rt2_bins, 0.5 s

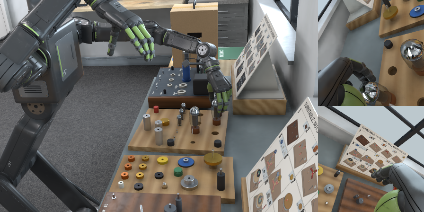R 422 -339 452, -1 0 -100, 97 -26 -1, 96, tips 15 -12 123, 21 106 124, 4 106 125, -13 107 122, -28 104 102. L 639 83 96, 0 0 -100, -49 87 0, 46, tips 15 -16 124, 24 -77 126, 6 -77 125, -10 -40 66, -22 -40 59. Base. Camera 650 -1253 735, -16 89 -42, 99 14 -7

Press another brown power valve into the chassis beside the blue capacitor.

0 128 128 128 128 128 128 0 128 128 128 128 128 128 128 128 128 128 128 128 128 128 128 128 128 128 128 128 128 198 128 126 128 128 133 128 128 134 128 128 128 128 128 128 128 128 128 128
